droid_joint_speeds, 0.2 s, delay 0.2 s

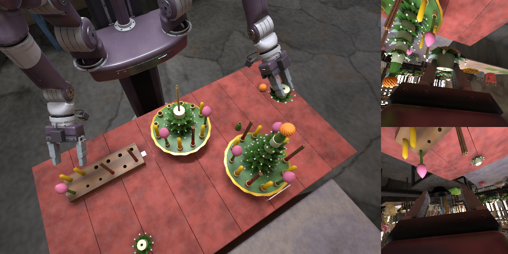R joints 32 14 30 133 0 -45 0, 390 -392 1039, 63 -39 -68, 53 85 0, 76. L joints 22 19 20 109 -25 -17 17, 549 358 1105, 72 16 -67, -21 98 1, 38. Torso joints 793. Base. Camera 766 -149 1662, -40 23 -89, 50 86 0

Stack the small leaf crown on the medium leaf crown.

[0.00, -0.01, -0.01, 0.00, 0.01, 0.01, 0.00, 0.20, -0.45, -0.64, -0.04, 0.40, 1.17, 0.33, -0.93, 0.70, -0.003, 0.000, 0.000, 0.00]
